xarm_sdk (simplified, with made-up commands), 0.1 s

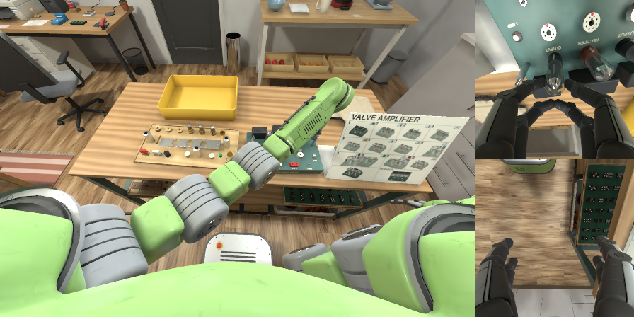R 217 -594 869, 0 0 -100, 100 3 0, 126, tips 18 -74 147, 18 74 147, -18 74 147, -18 -74 147. L 579 -274 926, 32 -6 -95, 19 98 0, 25, tips 18 20 146, 18 -21 147, -18 -6 143, -18 6 143. Base. Camera 100 -1 1459, 52 2 -86, 4 -100 0
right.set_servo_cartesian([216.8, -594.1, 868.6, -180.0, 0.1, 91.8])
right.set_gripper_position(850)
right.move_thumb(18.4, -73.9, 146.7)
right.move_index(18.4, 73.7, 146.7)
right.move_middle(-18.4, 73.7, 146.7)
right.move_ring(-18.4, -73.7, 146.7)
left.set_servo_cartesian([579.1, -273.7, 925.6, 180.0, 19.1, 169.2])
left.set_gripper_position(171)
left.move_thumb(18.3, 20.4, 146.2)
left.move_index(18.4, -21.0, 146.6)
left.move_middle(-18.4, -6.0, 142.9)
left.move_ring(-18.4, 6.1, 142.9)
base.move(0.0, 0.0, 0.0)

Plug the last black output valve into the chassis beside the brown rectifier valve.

right.set_servo_cartesian([217.2, -594.3, 868.4, -179.9, 0.1, 91.8])
right.move_index(18.4, 73.6, 146.7)
right.move_middle(-18.4, 73.6, 146.7)
right.move_ring(-18.4, -73.6, 146.7)
left.set_servo_cartesian([580.3, -273.2, 925.0, 179.9, 19.0, 169.2])
left.set_gripper_position(177)
left.move_thumb(18.3, 21.2, 146.2)
left.move_index(18.4, -21.3, 146.4)
left.move_middle(-18.4, -6.2, 142.3)
left.move_ring(-18.4, 6.2, 142.3)
